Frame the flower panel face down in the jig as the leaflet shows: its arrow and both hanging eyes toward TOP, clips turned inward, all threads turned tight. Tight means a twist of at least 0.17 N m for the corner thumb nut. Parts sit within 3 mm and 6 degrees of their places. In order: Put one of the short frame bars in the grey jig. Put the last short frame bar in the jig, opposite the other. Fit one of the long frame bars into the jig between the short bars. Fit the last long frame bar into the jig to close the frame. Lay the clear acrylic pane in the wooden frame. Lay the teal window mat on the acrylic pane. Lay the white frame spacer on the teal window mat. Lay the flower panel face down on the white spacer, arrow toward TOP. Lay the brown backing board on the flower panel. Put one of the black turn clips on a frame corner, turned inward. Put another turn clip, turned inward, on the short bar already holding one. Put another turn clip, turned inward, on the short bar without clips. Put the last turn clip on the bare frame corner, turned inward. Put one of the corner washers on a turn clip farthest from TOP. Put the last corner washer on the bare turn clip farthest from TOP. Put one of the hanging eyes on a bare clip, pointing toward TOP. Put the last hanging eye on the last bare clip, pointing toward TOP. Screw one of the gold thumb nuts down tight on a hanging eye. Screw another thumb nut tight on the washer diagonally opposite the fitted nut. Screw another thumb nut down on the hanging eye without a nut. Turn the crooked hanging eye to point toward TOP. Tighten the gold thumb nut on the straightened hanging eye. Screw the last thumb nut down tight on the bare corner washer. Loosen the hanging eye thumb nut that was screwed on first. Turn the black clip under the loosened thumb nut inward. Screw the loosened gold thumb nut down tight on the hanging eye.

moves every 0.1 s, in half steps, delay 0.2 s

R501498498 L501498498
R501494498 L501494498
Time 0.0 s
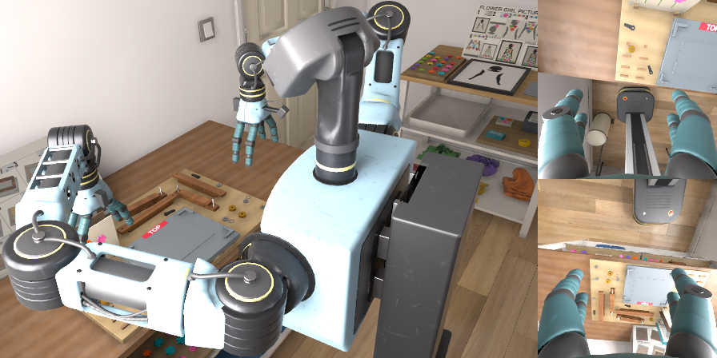C533 R490640503500600500451500413112t519434631i519566631m481566631r481434631e565572508 L408654440500600500549500587112t519566631i519434631m481434631r481566631e425605365

R501484496e496484501 L501484496e499486502
R503468497e497466501 L501468496e500468500
R503450497e497450501 L501450496e499452502
R503438497e498442499 L503438497e501444503
R501430498e497440497 L503430499e501440504
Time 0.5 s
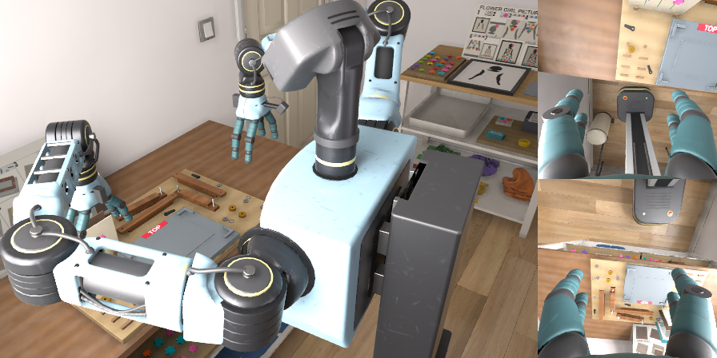C533 R490635503500600500451500413112t519434631i519566631m481566631r481434631e565568508 L408650440500600500549500587112t519566631i519434631m481434631r481566631e425600365

R501436498e497442497 L503436499e501442504
R501444498e496446499 L501444498e501448503
R501448496e496450501 L501450496e499450502
R501452496e496450501 L501452496e499452502
R501450496e496450501 L501450496e499452502
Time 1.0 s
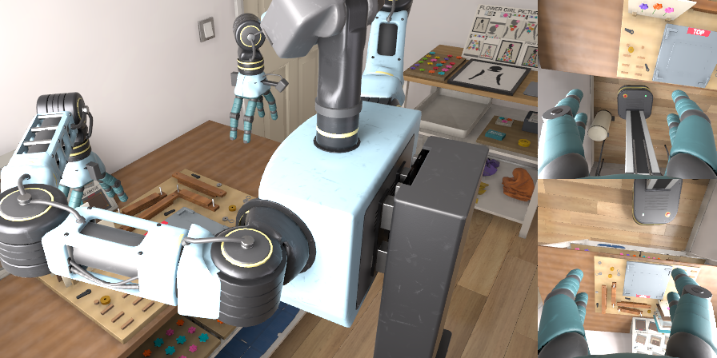C533 R490623503500600500451500413112t519434631i519566631m481566631r481434631e565558507 L408637440500600500549500587112t519566631i519434631m481434631r481566631e425590365

R503452499e496450501 L501450498e499452502
R503454499e495450503 L501454498e499454502
R503466499e495456503 L501466498e499460502
Re495472503
R501492496
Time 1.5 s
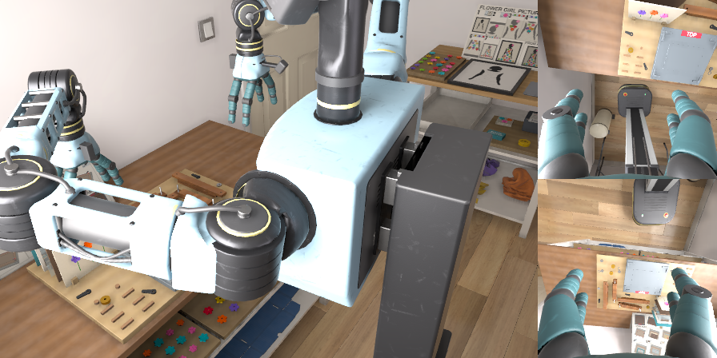C533 R490612503500600500451500413112t519434631i519566631m481566631r481434631e565545508 L408626440500600500549500587112t519566631i519434631m481434631r481566631e425577365

hold
hold
hold
R503498499 Lt500499500i500501500m500501500r500499500
R511502506 L503498497t500488500i500512500m500512500r500488500
R522508516
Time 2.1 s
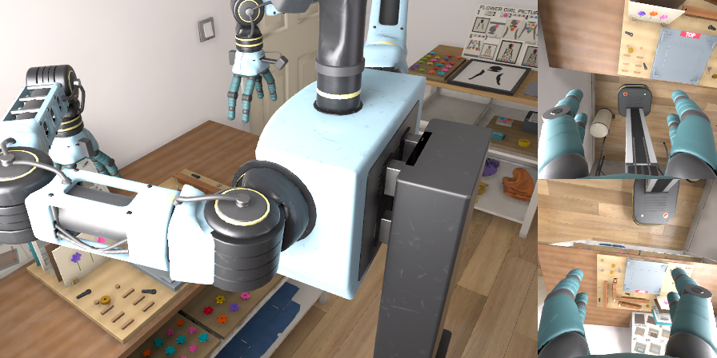C533 R490611502500600500451500413112t519434631i519566631m481566631r481434631e565544508 L408626440500600500549500587112t519566631i519434631m481434631r481566631e425576365

R543518535 Lt500489500i500511500m500511500r500489500
R561524552 Lt500489500i500511500m500511500r500489500
R573530560 Lt500489500i500511500m500511500r500489500
R573532560 Lt500489500i500511500m500511500r500489500
R560526547 Lt500489500i500511500m500511500r500489500
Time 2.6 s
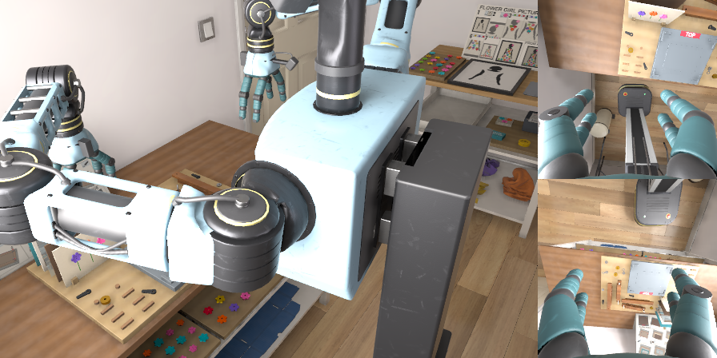C533 R497615509499600499451499413112t519434631i519566631m481566631r481434631e572549510 L408626440500600500549500587083t519549631i519449631m481449632r481551631e425576365

R544518533 Lt500489500i500511500m500511500r500489500
R525508515 Lt500489500i500511500m500511500r500489500
Lt500490500i500512500m500512500r500488500
Lt500495500i500506500m500506500r500494500
Lt500496500i500505500m500505500r500495500
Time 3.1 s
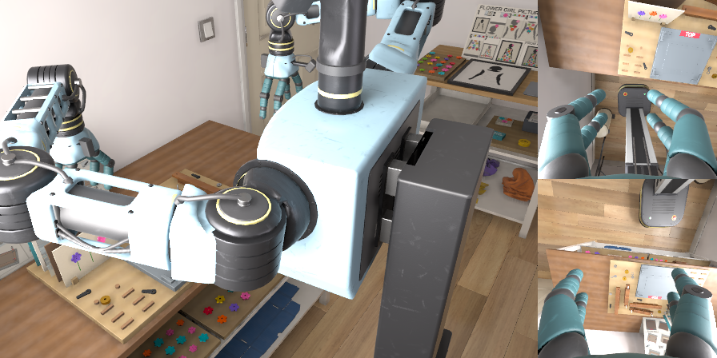C533 R507619518499600499451499413112t519434631i519566631m481566631r481434631e583558509 L408626440500600500549500587050t519532631i519465632m481465632r481535632e425576365

Lt500496499i500505499m500505499r500495499
Lt500490498i500514497m500514497r500486497
L501498496t500500499i500502500m500502500r500498500
L502498494t500503500
R502496494 L503496492
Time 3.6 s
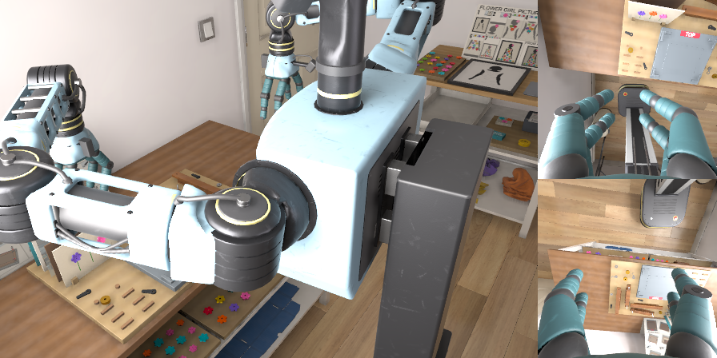C533 R507619519500600500451500413112t519434631i519566631m481566631r481434631e583558509 L408626440500600500549500587028t519522630i519477630m481477630r481523630e425576365

Lt500502501
R504498495 Li500499500m500499500r500501500
hold
hold
hold
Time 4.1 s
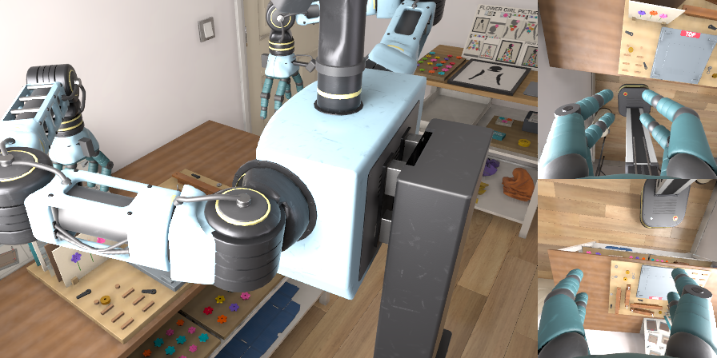C533 R507619518500600500451500413112t519434631i519566631m481566631r481434631e583557509 L408625440500600500549500587037t519527631i519474631m481474631r481526631e425576365

B502499498
B507494489
R501498498 B516487476
B525479462
B532472450
B538466439
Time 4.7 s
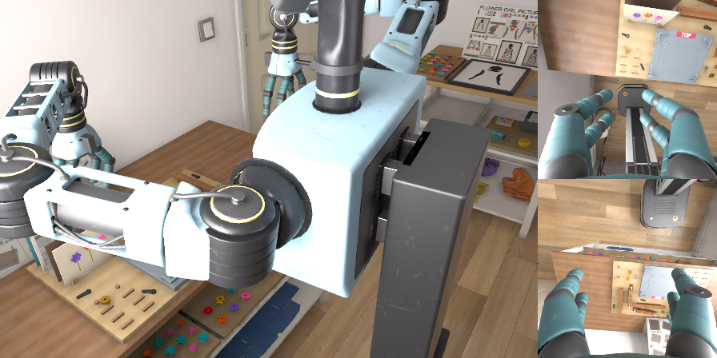C533 R510618521500600500448500415112t519434631i519566631m481566631r481434631e585557511 L408625445500600501552500585037t519527631i519474631m481474631r481526631e423576372

B544461431
B547458425
B549456423
B549456422
B547457424
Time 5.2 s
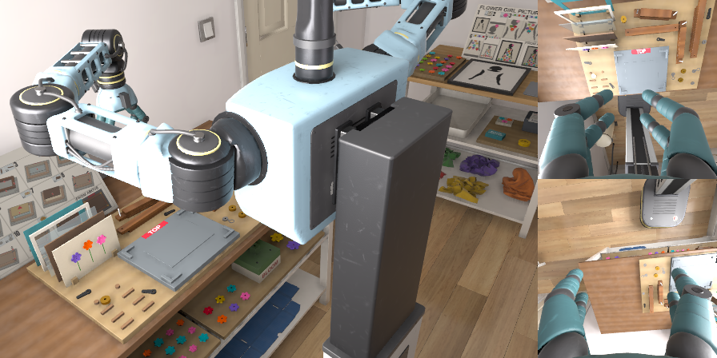C533 R531619551500600500430500428112t519434631i519566631m481566631r481434631e602557523 L415626500500600500570500572037t519527631i519474631m481474631r481526631e413576424

B544459429
B540464437
B535470446
B527477457
B519484471
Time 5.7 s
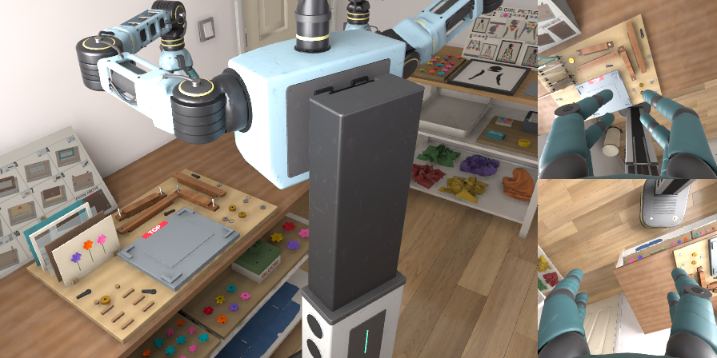C533 R564619579500600499414499449112t519434631i519566631m481566631r481434631e625557532 L439626560500600499586500551037t519527631i519474631m481474631r481526631e416576486

B510492485
hold
hold
hold
hold
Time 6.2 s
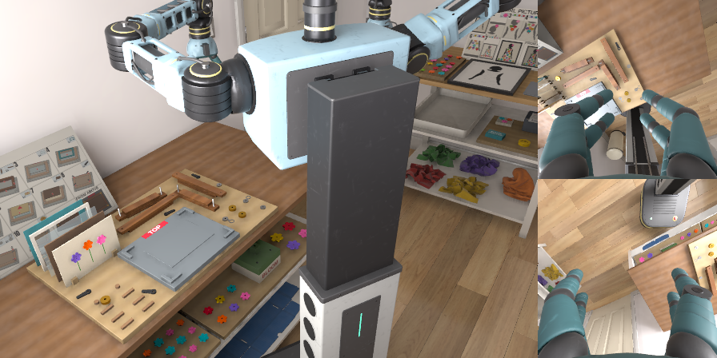C533 R577619586500600500410500457112t519434631i519566631m481566631r481434631e634557534 L451625578500600500590500543037t519527631i519474631m481474631r481526631e421576507

hold
hold
L504506495501498496500
L512520489500496487500
L528540484500492475500
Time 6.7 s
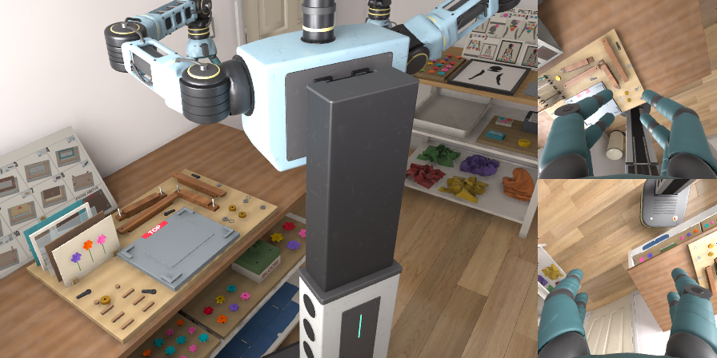C533 R577619586500600500410500457112t519434631i519566631m481566631r481434631e634557534 L451626579500600500590500543037t519527631i519474631m481474631r481526631e421576508

L549562480498486461500
L570580473496476448500e474558477
L592588465493466432500e470572465
L613578458491456419500e465580453
L633548462491448406500e469586448
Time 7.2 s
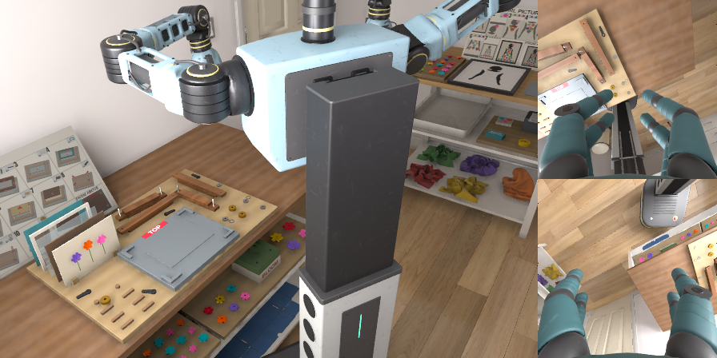C533 R577619586500600500410500457112t519434631i519566631m481566631r481434631e634557534 L459635576520598500585483550037t519527631i519474631m481474631r481526631e418583505

L644502478495444395500e477586448
L642450505497440387500e487580451
L623408530499432384500e492576453
L585384549492422384500e498574455
L537382561483410385500e500574449
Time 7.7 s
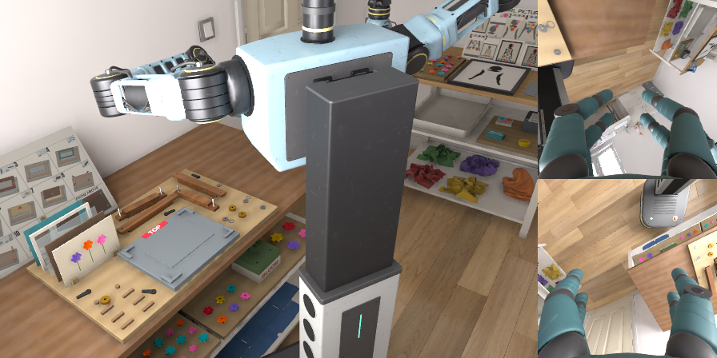C533 R577619585500600500410500457112t519434631i519566631m481566631r481434631e634557534 L489642571576564514534443575037t519527631i519473631m481473631r481526631e413600495

L485404565470402389500e504574444
L437444561454396396500
L401496551439394406500e510570438
L374548538426392418500e513566441
L349596530416392434500e517556455
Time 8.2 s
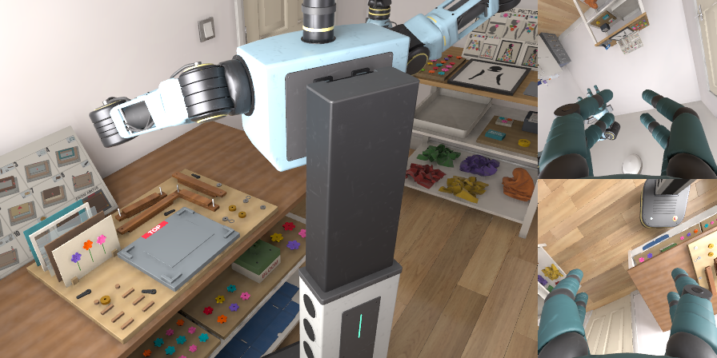C533 R577619586500600500410500457112t519434631i519566631m481566631r481434631e634557534 L496619585575502566438466571037t519527631i519473631m481473631r481526631e412614485

L327628525411392451500e521544475
L313642516407396463500e523532501
L318646494402402472500e525524519
L343640465399414475500e526520530
L381626433399428475500e527516534
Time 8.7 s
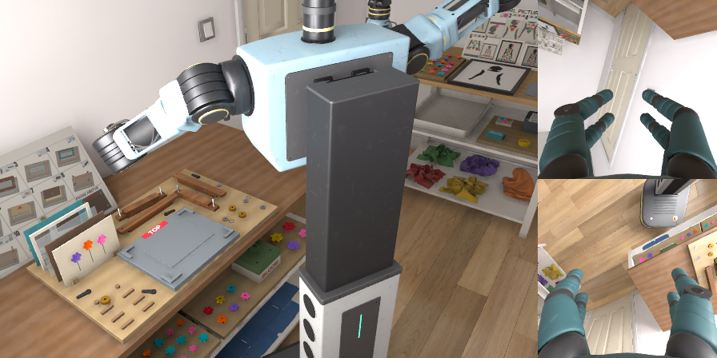C533 R577619585500600500410500457112t519434631i519566631m481566631r481434631e634557534 L462638594511531594405531501037t519527631i519473631m481473631r481526631e415624477

L421606408403442474500e525512533
L454584396408456472500e522510530
L476560395417466470500e519508525
L487538401427474472500e516506522
L493520413439480473500e511502516
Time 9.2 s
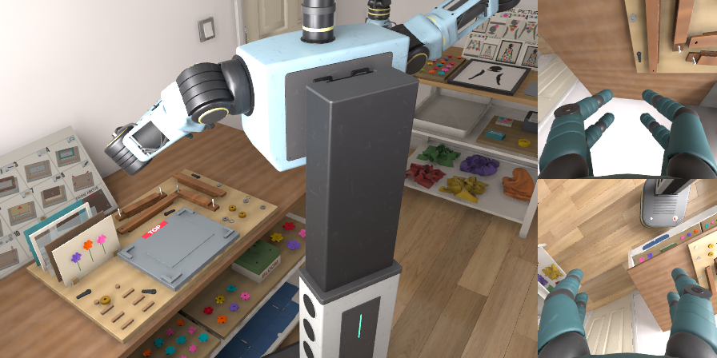C533 R577619586500600500410500457112t519434631i519566631m481566631r481434631e634557534 L436666580484587547428522434037t519527631i519473631m481473631r481526631e420628482

L496508429453484478500e508502513
L499502447465488484500
L499500466478494489500
hold
hold
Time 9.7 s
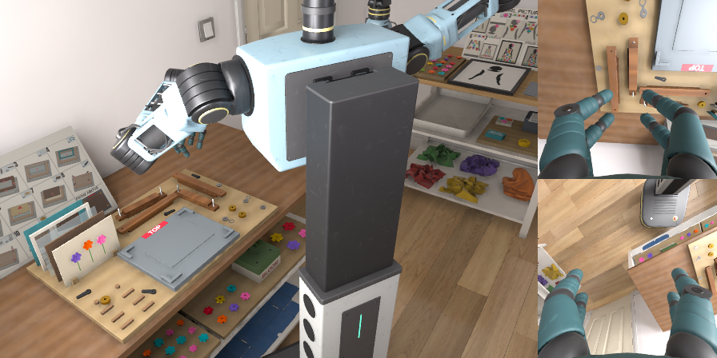C533 R577619586500600500410500457112t519434631i519566631m481566631r481434631e634557534 L435671561498600505442503419037t519527631i519473631m481473631r481526631e422629484

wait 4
L501500498
hold
hold
hold
L501510498
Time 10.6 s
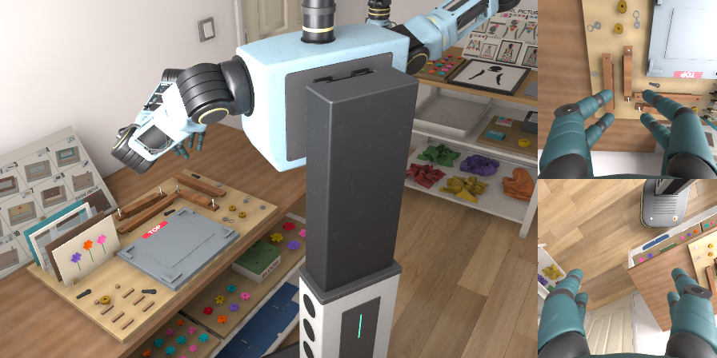C533 R577619586500600500410500457112t519434631i519566631m481566631r481434631e634557534 L435672559500600500443500418037t519527631i519473631m481473631r481526631e422629485

L501524496
L504550495
L505574491
L508598490499500502500
L508612490
L508608490
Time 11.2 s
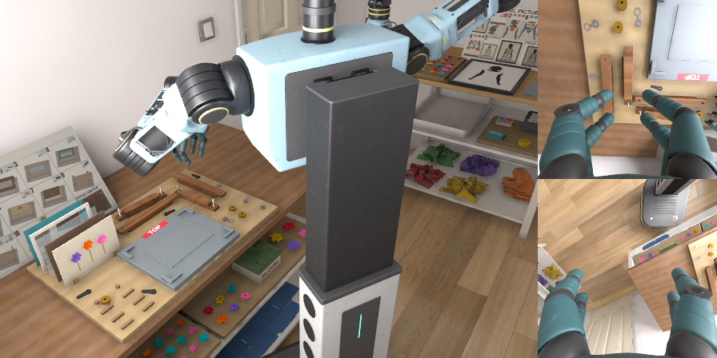C533 R577619586500600500410500457112t519434631i519566631m481566631r481434631e634557534 L435679559500600500443500418037t519527631i519473631m481473631r481526631e423631484

L507594492
L504566493
L502544494
hold
L501508498
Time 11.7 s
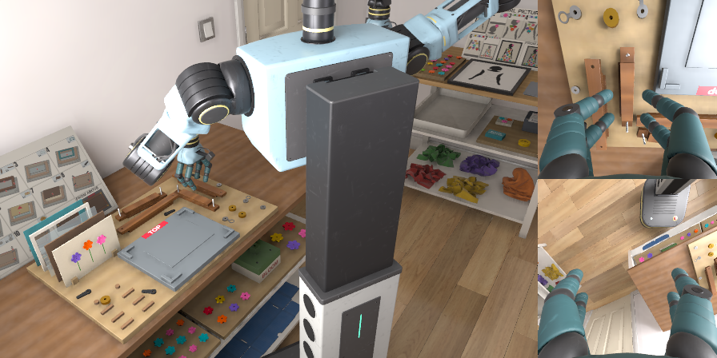C533 R577619586500600500410500457112t519434631i519566631m481566631r481434631e634557534 L437701558500600499443499418037t519527631i519473631m481473631r481526631e428636483

hold
hold
hold
L501506498
L501516498500498500500
L501532498
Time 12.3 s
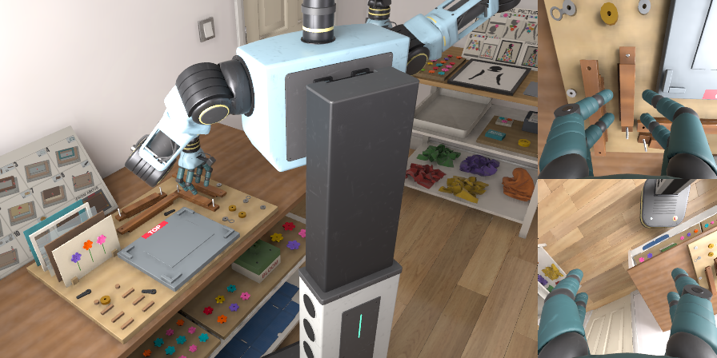C533 R577619586500600500410500457112t519434631i519566631m481566631r481434631e634557534 L437703558499600500443499418037t519527631i519473631m481473631r481526631e429636482

L501544498
L499548497
L499544497
L499532497
L499522496
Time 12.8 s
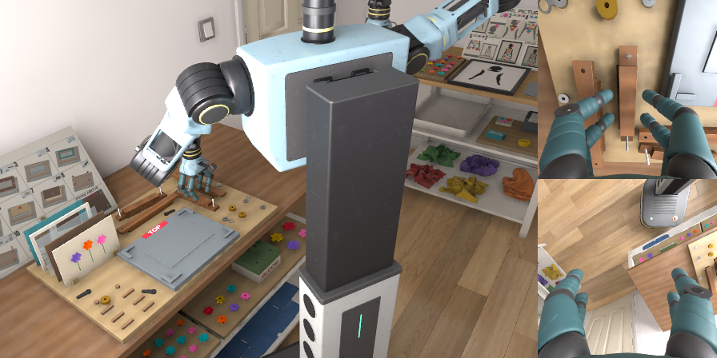C533 R577619586500600500410500457112t519434631i519566631m481566631r481434631e634557534 L437711558500600499444499417037t519527631i519473631m481473631r481526631e431637484

hold
L501504498
hold
Lt500495500i500505500m500505500r500495500
hold
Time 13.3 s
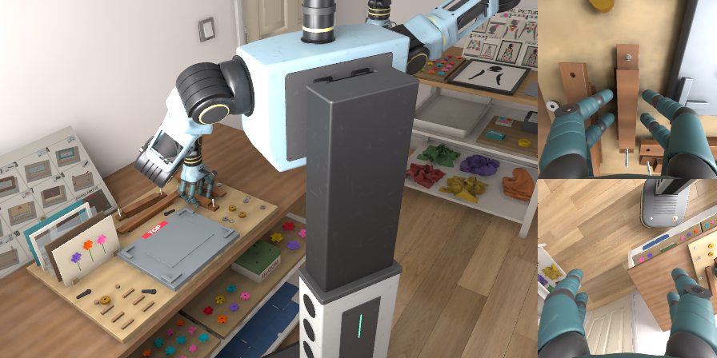C533 R577619585500600500410500457112t519434631i519566631m481566631r481434631e634557534 L437716558499600499443499418037t519527631i519473631m481473631r481526631e433638484

Lt500494500i500505500m500505500r500495500
Lt500494500i500505500m500505500r500495500
Lt500494500i500505500m500505500r500495500
Lt500497500i500505500m500505500r500495500
Lt500496498i500506498m500506498r500495498
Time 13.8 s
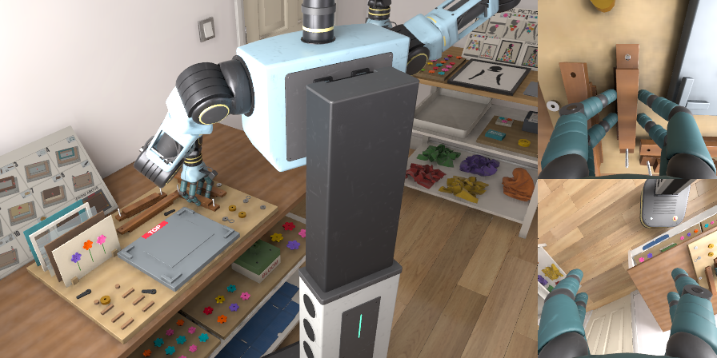C533 R577619586500600500410500457112t519434631i519566631m481566631r481434631e634557534 L437715558499600499443499418024t519520631i519479631m481479631r481520631e433638485

Lt500488495i500518493m500518493r500483493
Lt500480491i500529486m500529486r500472486
Lt500478490i500532483m500532483r500469484
Lt500479491
Lt500480491
hold
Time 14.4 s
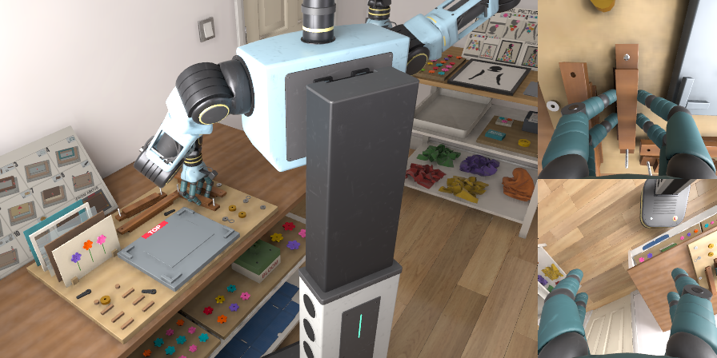C533 R577619586500600500410500457112t519434631i519566631m481566631r481434631e634557534 L437716558499600499443499418019t519517630i519481631m481482631r481517631e433638485

hold
L499490497
L499478497
L499454497
L499432496501498498500
L500418494501488498500
L502416488500472500500
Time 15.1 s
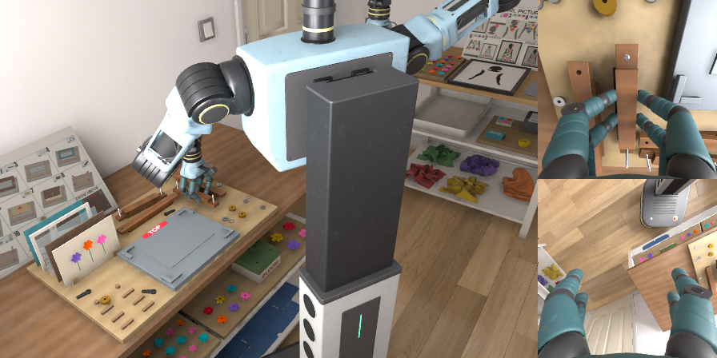C533 R577619586500600500410500457112t519434631i519566631m481566631r481434631e634557534 L437711558499600500444499417019t519517630i519481631m481482631r481517631e432638484

L503434478498444499500
L506456468498418499500
L507480460498394499500
L508492456500380500500
L508498452500374500500
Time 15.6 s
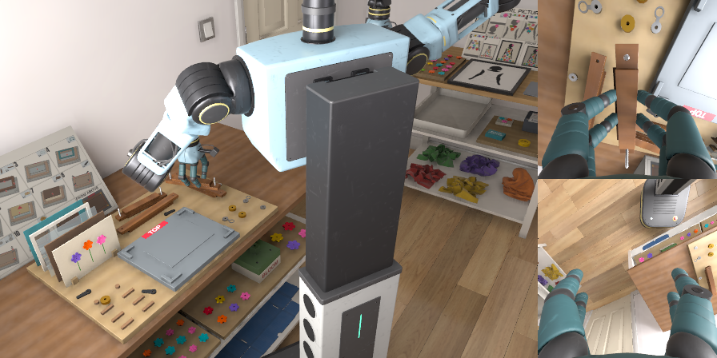C533 R577619586500600500410500457112t519434631i519566631m481566631r481434631e634557534 L438696554500600500477500403019t519517630i519481631m481482631r481517630e428637479

L509500453500372500500
L508500452498372499500
L509500453500372500500
L508500452500372500500
L509500453500372500500
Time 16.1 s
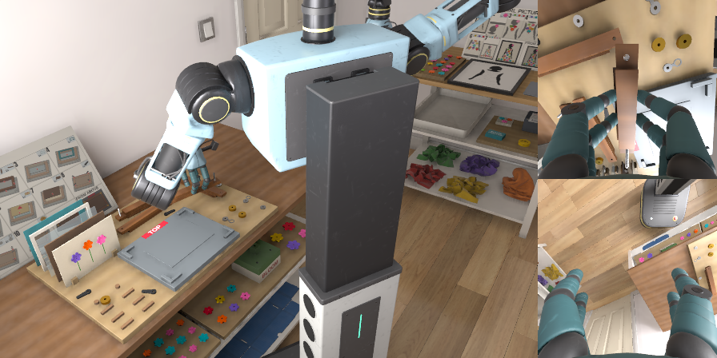C533 R577619585500600500410500457112t519434631i519566631m481566631r481434631e634557534 L440696544501600500566500425019t519517630i519481631m481482631r481517630e434644469

L509500453498372499500
L509500453497372501500e561524463
L509500453497372501500e566522465
L509502454499374502500e572520467
L508512458499384502500e573516470
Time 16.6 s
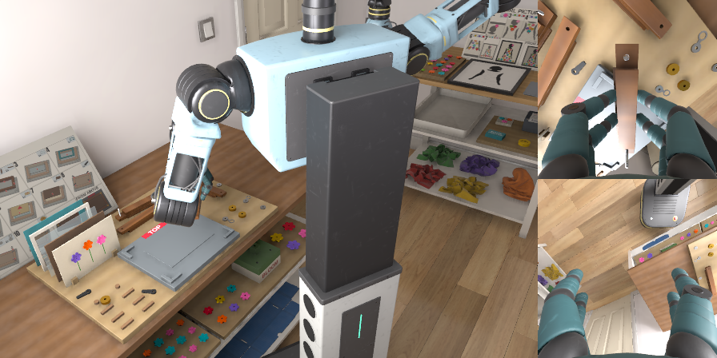C533 R577619585500600500410500457112t519434631i519566631m481566631r481434631e634557534 L442696534501600500599499512019t519517630i519481631m481482631r481517631e446650459

L508526463499402502500
L505544472500430500500
L503556484500458500500
L501554492500480500500
L501544496
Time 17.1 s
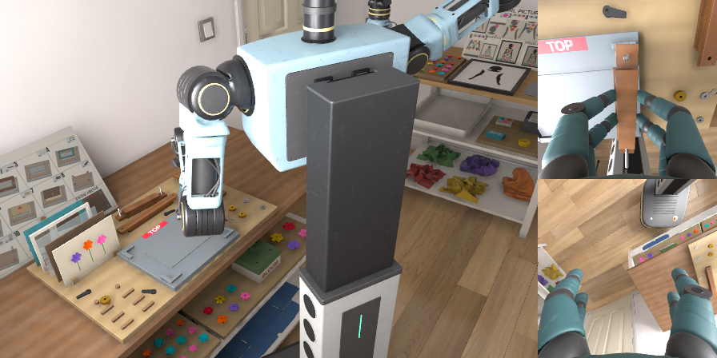C533 R577619585500600500410500457112t519434631i519566631m481566631r481434631e634557534 L443701526501600501564499577019t519517630i519481631m481482631r481517630e460653452

L501524498
hold
hold
hold
L499500496498500499500
L499502496496502499500
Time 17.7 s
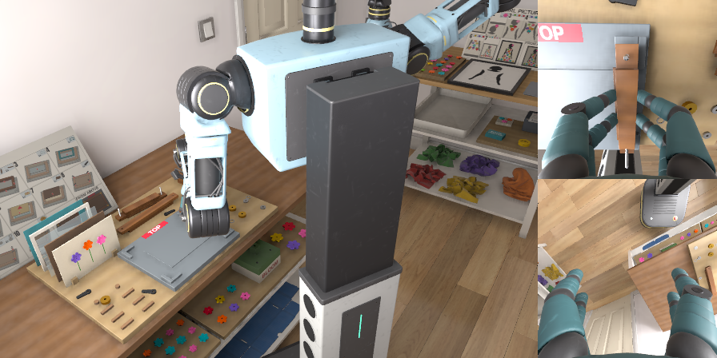C533 R577619585500600500410500457112t519434631i519566631m481566631r481434631e634557534 L444708526500600500560500580019t519517630i519481631m481482631r481517630e463654452

L499504496494502498500
L499506496494502498500
L499506497
L496504501
L495502503502500501500
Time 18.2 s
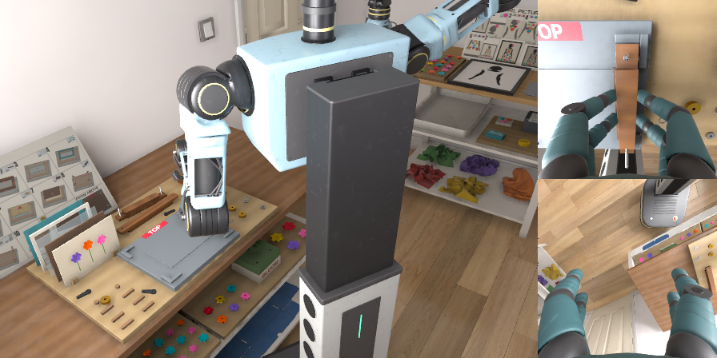C533 R577619586500600500410500457112t519434631i519566631m481566631r481434631e634557534 L444709526501600497560502580019t519517630i519481631m481482631r481517630e463654453

L496502501503500503500
L500502500505500504500t500481492i500532483r500471485
L503502503
L505504504
L504504501
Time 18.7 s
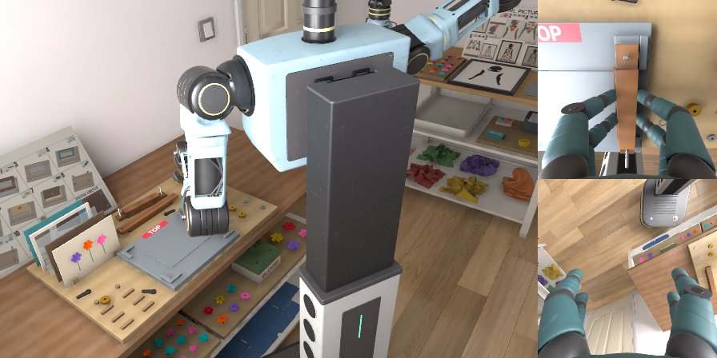C533 R577619585500600500410500457112t519434631i519566631m481566631r481434631e634557534 L443710526500600498560501580019t519517630i519481631m481482631r481518631e463654453

L503506499
L501510498500500500500
L501510498
hold
hold
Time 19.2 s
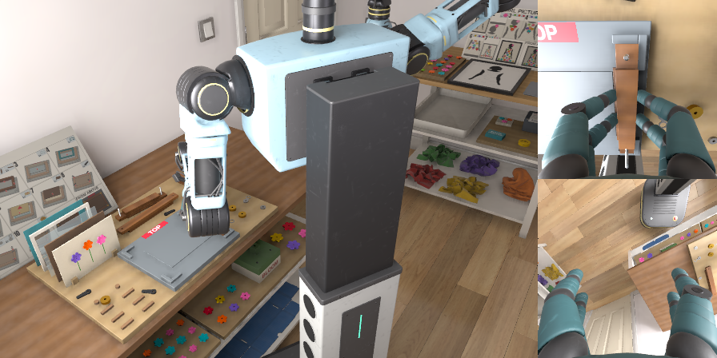C533 R577619585500600500410500457112t519434631i519566631m481566631r481434631e634557535 L444711526499600499560501580019t519517630i519481631m481482631r481517630e463654453

hold
Lt500490497i500517493m500517493r500484494
Lt500499500i500499500m500499500r500499500
Lt500502500i500498500m500498500r500502500
Lt500504500i500496500m500496500r500504500
Lt500507500i500495500m500495500r500507500
Lt500507500i500495500m500495500
Lt500504500i500497500m500497500
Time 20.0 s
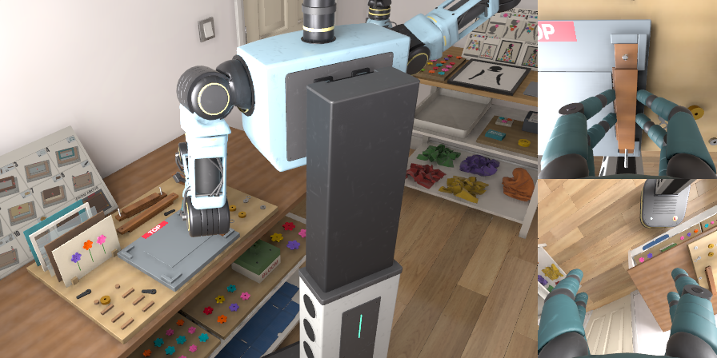C533 R577619586500600500410500457112t519434631i519566631m481566631r481434631e634557534 L444712526499600499560501580025t519519631i519478631m481478631r481520631e463654453

hold
Lr500501500
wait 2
L499492497i500501500m500501500r500499500
L499482497
L498464499500510500500
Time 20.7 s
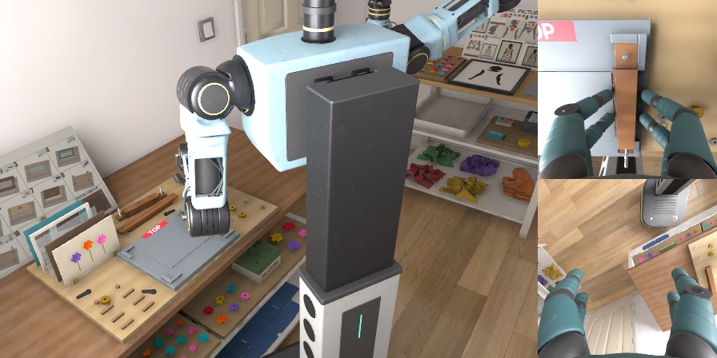C533 R577619586500600500410500457112t519434631i519566631m481566631r481434631e634557534 L444712526499600499560501580035t519526631i519474631m481474631r481526631e463654453

L493448502500524500500e472498501
L474432515500548500500
L451428526500570500500
L420432545501588498500
L397438556501600498500
